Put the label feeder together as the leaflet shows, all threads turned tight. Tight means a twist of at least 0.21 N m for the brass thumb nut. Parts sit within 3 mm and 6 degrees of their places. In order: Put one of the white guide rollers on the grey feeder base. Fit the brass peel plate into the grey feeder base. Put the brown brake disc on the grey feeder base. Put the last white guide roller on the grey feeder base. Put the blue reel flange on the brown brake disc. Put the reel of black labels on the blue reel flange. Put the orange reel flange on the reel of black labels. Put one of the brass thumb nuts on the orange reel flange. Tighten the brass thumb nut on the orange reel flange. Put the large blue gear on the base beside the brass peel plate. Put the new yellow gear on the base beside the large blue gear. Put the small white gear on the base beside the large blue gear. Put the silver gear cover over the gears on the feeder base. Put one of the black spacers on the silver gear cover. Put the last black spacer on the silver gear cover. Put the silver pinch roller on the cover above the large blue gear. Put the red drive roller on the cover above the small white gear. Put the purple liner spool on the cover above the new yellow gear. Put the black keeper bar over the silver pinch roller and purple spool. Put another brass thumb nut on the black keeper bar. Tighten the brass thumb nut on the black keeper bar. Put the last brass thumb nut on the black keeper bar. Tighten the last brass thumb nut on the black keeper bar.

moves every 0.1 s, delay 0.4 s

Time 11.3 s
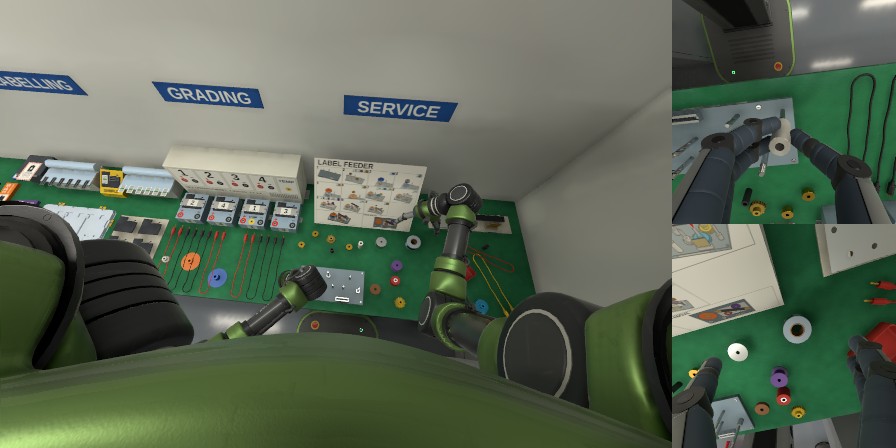C565 R583711345500600500596500471126t500425646i512574647m488574647e569652259 L472726290500600500405500532009t500513645i512488646m488486647e426648229

L500506499
L500507499
L500507499
L500507499
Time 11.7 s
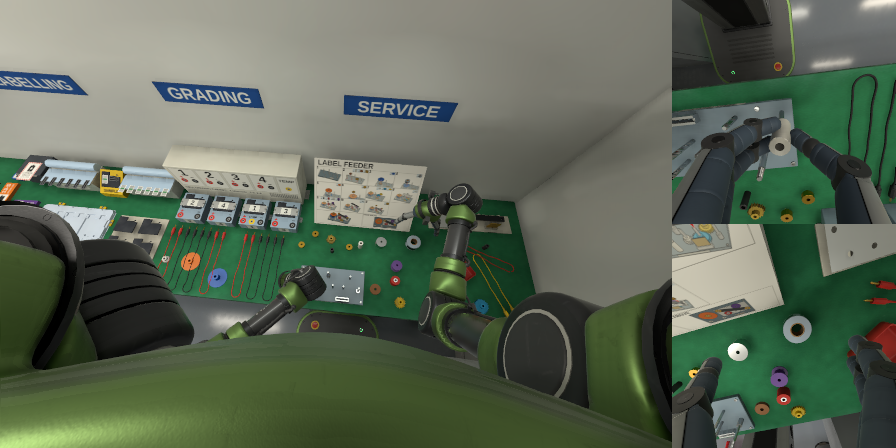C565 R583711345500600500596500471126t500425646i512574647m488574647e569652259 L471728290500600500405500532009t500513645i512488646m488486647e426648229

L500500499
hold
hold
hold
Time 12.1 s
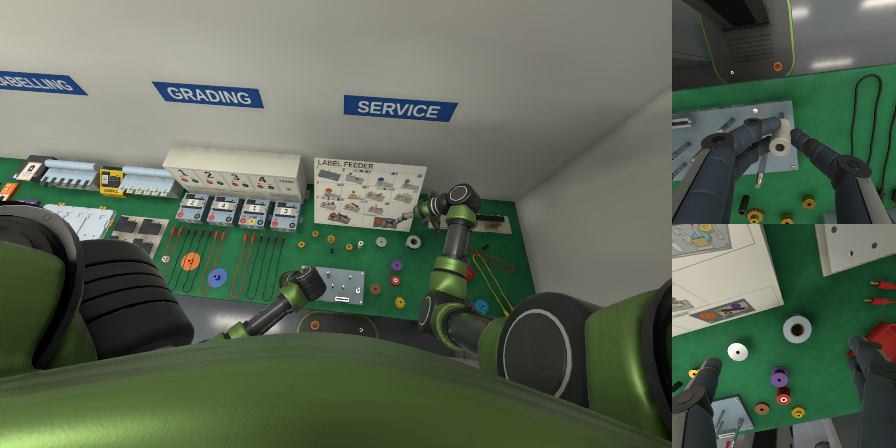C565 R583711345500600500596500471126t500425646i512574647m488574647e569652259 L471730290500600500405500532009t500513645i512489646m488486647e427648230

hold
hold
L499495498
L499492498
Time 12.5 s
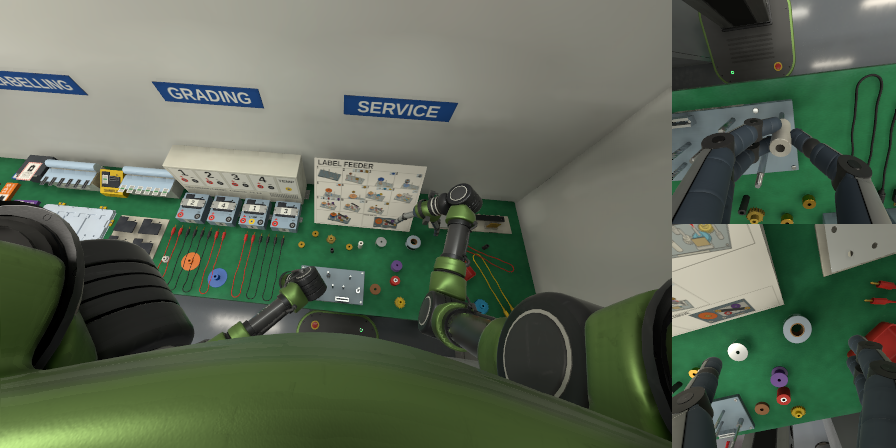C565 R583711345500600500596500471126t500425646i512574647m488574647e569652259 L472730290500600500405500532009t500513645i512489646m488486647e427648230

L499492499
hold
hold
hold
